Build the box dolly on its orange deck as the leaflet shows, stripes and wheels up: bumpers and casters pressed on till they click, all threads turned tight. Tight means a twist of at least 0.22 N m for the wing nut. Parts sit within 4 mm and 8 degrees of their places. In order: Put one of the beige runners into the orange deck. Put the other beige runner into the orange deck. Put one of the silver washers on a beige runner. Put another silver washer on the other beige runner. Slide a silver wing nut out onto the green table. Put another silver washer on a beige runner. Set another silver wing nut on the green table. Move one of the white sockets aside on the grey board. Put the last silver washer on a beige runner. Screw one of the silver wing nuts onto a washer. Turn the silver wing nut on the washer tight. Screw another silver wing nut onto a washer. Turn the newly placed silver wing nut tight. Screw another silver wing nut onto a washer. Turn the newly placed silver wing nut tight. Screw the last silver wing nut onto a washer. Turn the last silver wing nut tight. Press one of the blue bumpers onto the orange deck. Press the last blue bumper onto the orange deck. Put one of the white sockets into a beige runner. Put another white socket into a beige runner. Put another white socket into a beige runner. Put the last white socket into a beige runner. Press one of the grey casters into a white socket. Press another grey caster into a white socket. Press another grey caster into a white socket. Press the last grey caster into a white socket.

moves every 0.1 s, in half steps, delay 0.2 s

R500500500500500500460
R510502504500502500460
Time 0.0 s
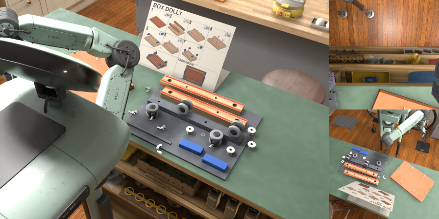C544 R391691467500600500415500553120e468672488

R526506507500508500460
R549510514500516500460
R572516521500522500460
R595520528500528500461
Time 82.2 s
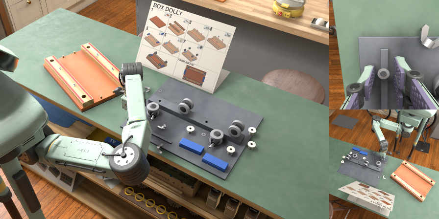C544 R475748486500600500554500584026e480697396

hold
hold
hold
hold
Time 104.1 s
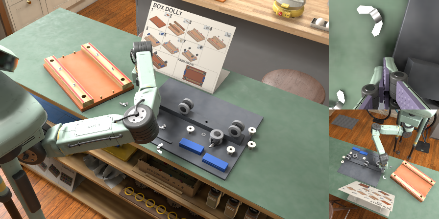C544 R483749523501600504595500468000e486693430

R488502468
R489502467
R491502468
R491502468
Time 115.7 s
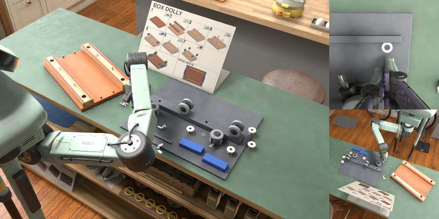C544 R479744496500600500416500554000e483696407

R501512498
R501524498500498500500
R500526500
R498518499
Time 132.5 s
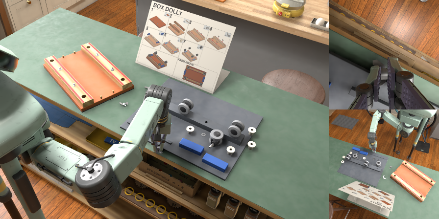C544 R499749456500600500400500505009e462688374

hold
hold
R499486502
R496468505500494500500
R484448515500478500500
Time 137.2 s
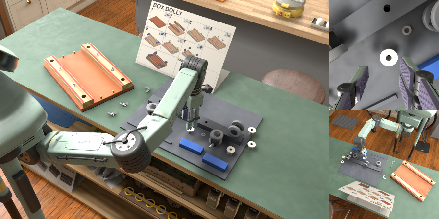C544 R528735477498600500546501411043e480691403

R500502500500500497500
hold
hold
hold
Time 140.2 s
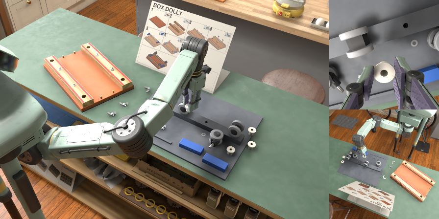C544 R527719487500600500569500428027e481685411

R467492607500406500500
R466506606502406501500
R467518604501408498500
R470538591501420498500
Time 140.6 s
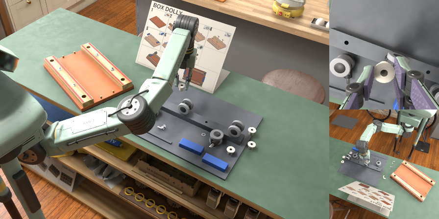C544 R520714509499600499599501488027e483683431

R476558572501436498500
R489580543501462498500
R495594517502484501500
R499590504502494501500
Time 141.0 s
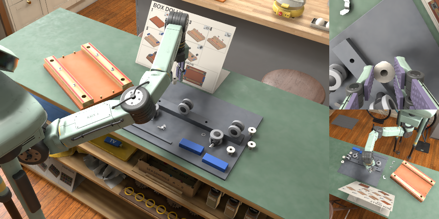C544 R514724527500600499591500542027e483688447

R500572500
R498546499
R500528497500502500512
R501512498
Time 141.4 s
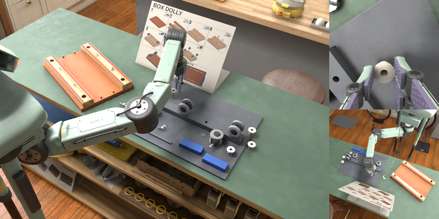C544 R514741528500600500589500546027e486697445

hold
R500500500
hold
hold
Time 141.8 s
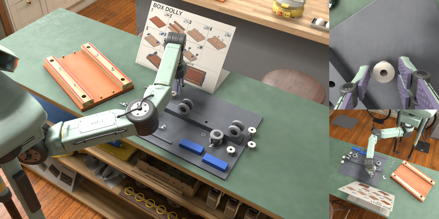C544 R514744528500600500589500545039e486699444

R500486500
R501468498500498500461
R508440488500494500500
R515424473500488500500
R529422446500478500500e491454465
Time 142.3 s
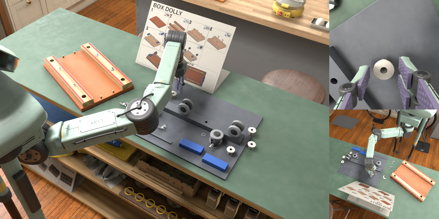C544 R514740528500600500589500546039e486698445

R543436424500470500500e492458448
R555456404500464500500e497474436
R559474397500460500500
R560488395500458500500
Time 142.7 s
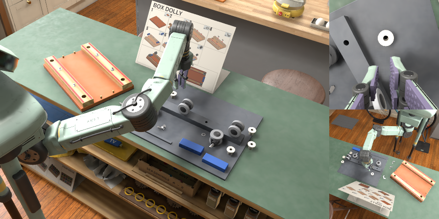C544 R520725517500600500581500558011e484689438

R560496395499458502500
R561504394497456500500
R559510397498458499500
R552524407500464500500
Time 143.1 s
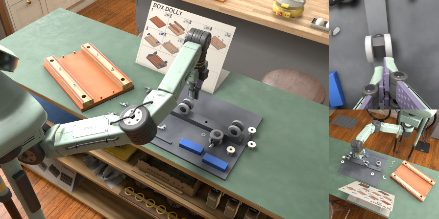C544 R533721495500600500559500581000e484688424

R541536427500470500500e494504458
R527540454498480499500e495498472
R510530482
R503518497
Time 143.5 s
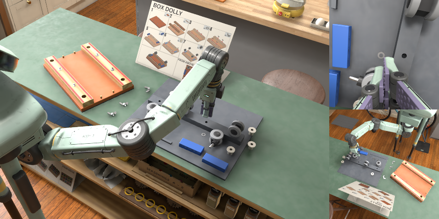C544 R544726475500600500535500594000e483691413

hold
R500500500500500500500
hold
hold
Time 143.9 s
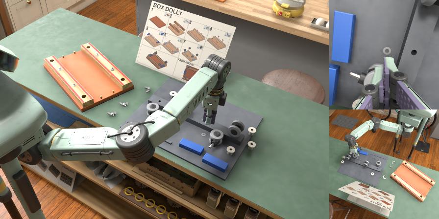C544 R545730472500600500532500595000e483691411

hold
R495512503
R490528505
R490546505
R492556503500498500500
R495560503
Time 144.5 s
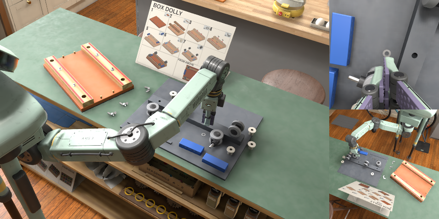C544 R544733473500600500532500595000e483693410

R497556500
R503540497
R508520497
R515508495
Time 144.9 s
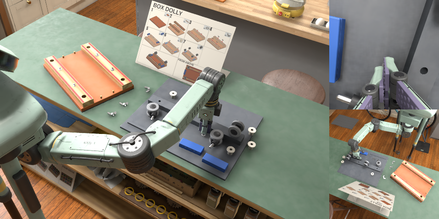C544 R543746473500600500531500595000e484699407

R518502495
R521500494
R521500494
R519500493
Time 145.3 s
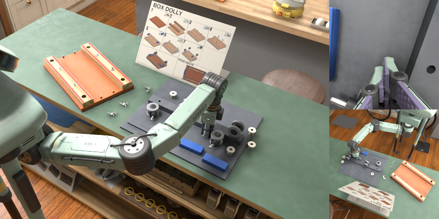C544 R545749472500600500531500595000e484700408

R515500495
R508502497
R503506500
R492506503500496500500
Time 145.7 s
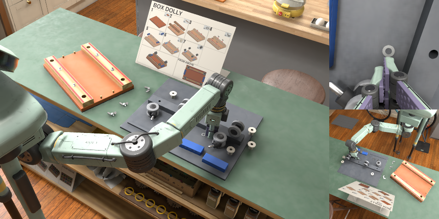C544 R550749471500600500531500595000e485701410

R479502508500492500500
R471502512500488500500
R468502512500486500500
R467502513500484500500
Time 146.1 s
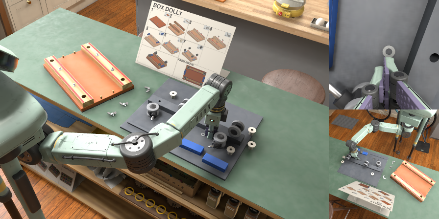C544 R548749472500600500528500596000e485701409

R467502511500482500500
R467502511499480502500
R467502511499478502500
R468502509500476500500
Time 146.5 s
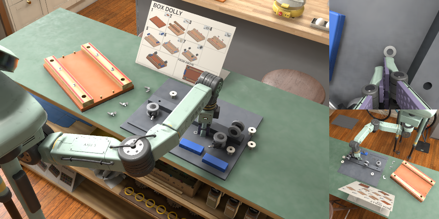C544 R541749474501600500517500599000e484701406

R468502506502474501500
R469502505502474501500
R471502506499474502500
R475502504499474502500
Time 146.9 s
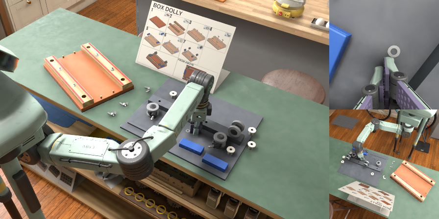C544 R534749476501600500499500600000e483701403

R476502503500474500500
R477502501500474500500
R477502501500474500500
R479502503500472500500
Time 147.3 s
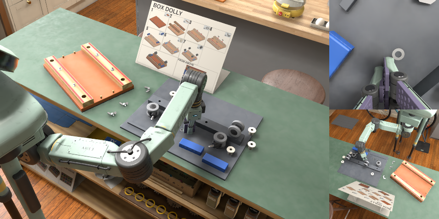C544 R528749477500600500479500598000e482701401

R480502501499474502500
R482502500499474502500
R484502500502474501500
R484502497502474501500
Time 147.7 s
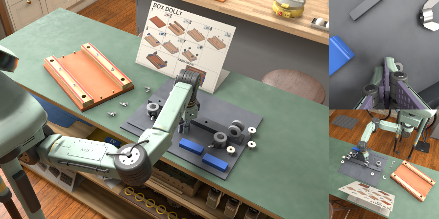C544 R524749478500600500460501592000e482702399

R484502497500474500500
R484502497500474500500
R484502497500472500500
R484502497500472500500
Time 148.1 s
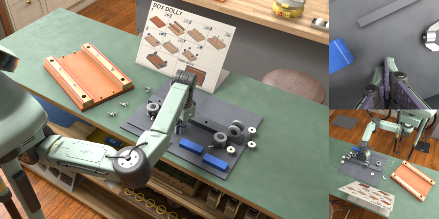C544 R520749477500600500443500582000e481702397

R486502495500474500500
R486502495499474502500
R487502494499474502500
R487502494499478502500
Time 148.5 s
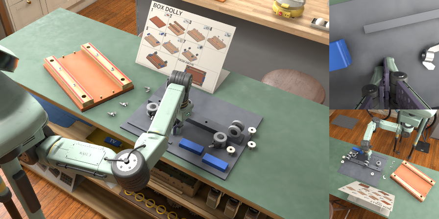C544 R517749476501600500427500569000e480703395

R490502494500480500500
R493502496500488500500
hold
hold
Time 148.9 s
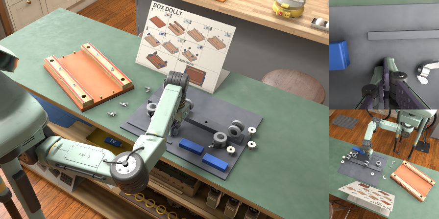C544 R514749475500600500416500555000e479704393

hold
R502490504
R507478514500504500500
R516474536500510500500
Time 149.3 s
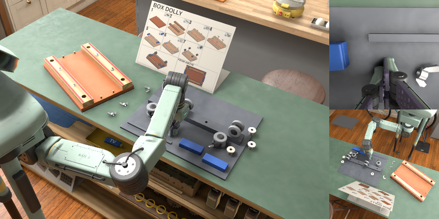C544 R514749475500600500415500553000e479704393

R523478555500512500500
R523490552500512500500
R517498539500510500500
R508500518
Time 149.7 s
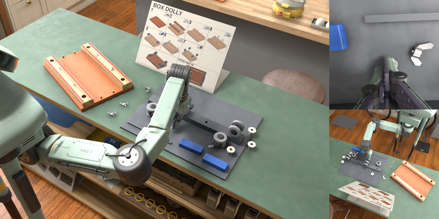C544 R516745480500600500418500557000e482701401

hold
R500500500
hold
hold
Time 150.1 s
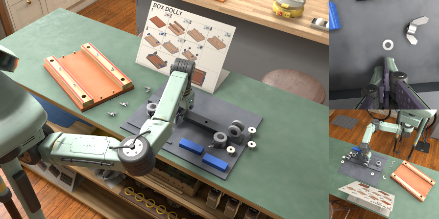C544 R519744487499600500421500561000e484700406

R500514500
R500526500
R500526500
R498520499
R492510491498498499500
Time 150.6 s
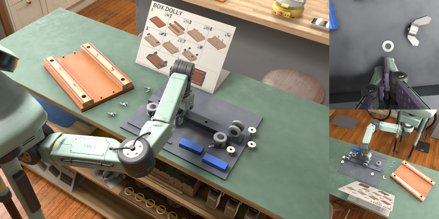C544 R519747487500600500421500561000e484702406

R486504482498496499500
R481502476500494500500
R480502472502492501500
R480502472500492500500
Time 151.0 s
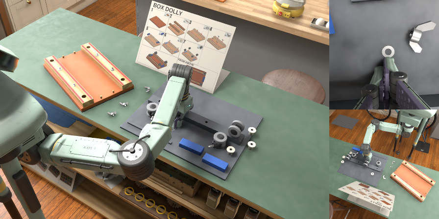C544 R517749485501600500420501560000e483703403

R478502473500494500500
R480502474500494500500
R483504480499494502500
R491504486
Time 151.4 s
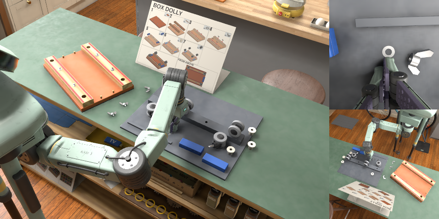C544 R513749480501600500417500556000e481703396

hold
hold
R500502500500500500500
R498502499
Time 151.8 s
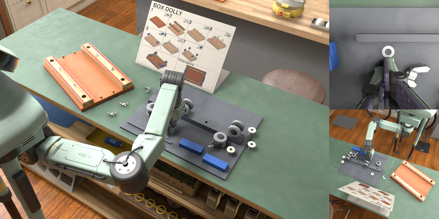C544 R511749477500600500416500554000e480703394

R497502495
R492502491
R494502492
hold
hold
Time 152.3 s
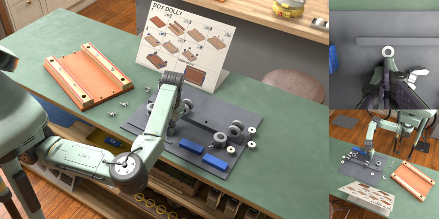C544 R510749476500600500416500554000e479703392

R500498497
R500492497
R498488496
R495488493
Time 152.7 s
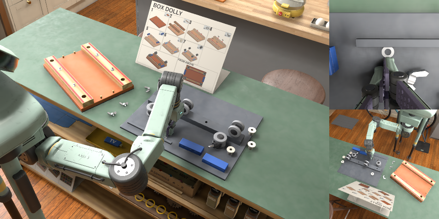C544 R510749476500600500416500553000e479704392

R495490490
R494492489
R494496489
R495498490
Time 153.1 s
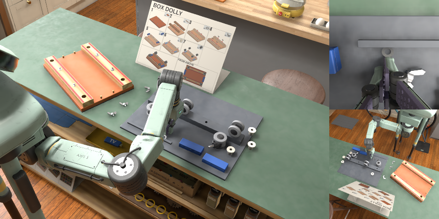C544 R509747475501600500416500554000e478702391

R495500490
R497500492
R498500496
R500498500
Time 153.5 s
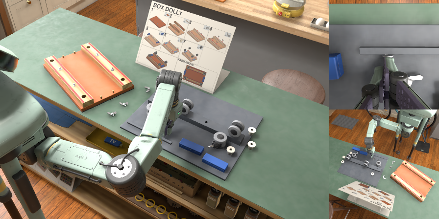C544 R508746473500600500416500554000e477702389

R500496500
R502494501
R505498507
R508500512
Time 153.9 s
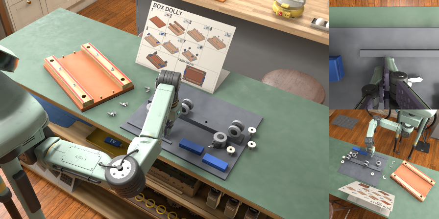C544 R507745472500600500416500554000e477702389

R505500510
R502500504
hold
hold
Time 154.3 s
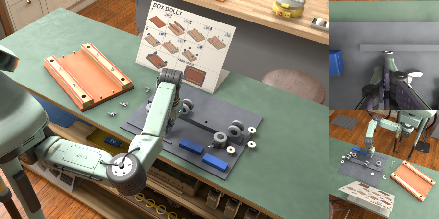C544 R508745474500600500416500554000e478701391

R502512501
R502522504
R502520501
R498512496
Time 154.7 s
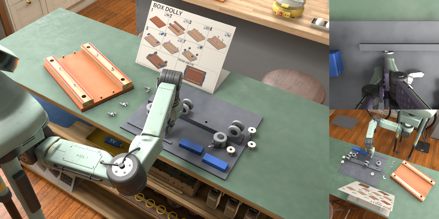C544 R509747474500600500416500554000e478702391

R494506492
R494502492
R497496495
R500494497
